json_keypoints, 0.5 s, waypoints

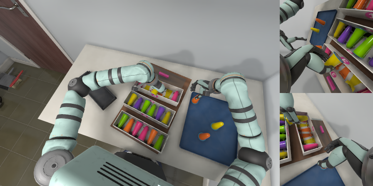R 574 -183 154, -29 13 -95, 88 44 -21, 38, tips 13 14 104, 17 65 105, 3 65 105. L 554 8 137, 35 14 -93, 15 97 21, 22, tips 12 -21 104, 18 -56 106, 3 -56 105. Base. Camera 237 -29 760, 39 17 -91, 31 -95 -5
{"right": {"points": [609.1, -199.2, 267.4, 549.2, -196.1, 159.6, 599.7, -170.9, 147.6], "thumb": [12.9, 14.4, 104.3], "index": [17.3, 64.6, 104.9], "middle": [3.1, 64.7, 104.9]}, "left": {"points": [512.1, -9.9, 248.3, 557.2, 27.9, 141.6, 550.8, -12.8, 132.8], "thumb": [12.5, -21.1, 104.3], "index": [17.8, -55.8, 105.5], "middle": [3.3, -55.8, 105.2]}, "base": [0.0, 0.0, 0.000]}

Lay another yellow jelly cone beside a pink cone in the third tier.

{"right": {"points": [604.6, -225.9, 231.2, 579.8, -241.9, 111.4, 628.7, -210.9, 111.1], "thumb": [13.1, 14.4, 104.4], "index": [17.3, 64.9, 105.0], "middle": [3.1, 63.9, 104.9]}, "left": {"points": [600.3, 43.5, 225.9, 605.5, 87.4, 113.5, 602.6, 61.1, 106.4], "thumb": [13.2, -32.3, 101.2], "index": [16.9, -47.9, 103.2], "middle": [3.4, -52.1, 104.0]}, "base": [0.1, -0.1, 0.000]}
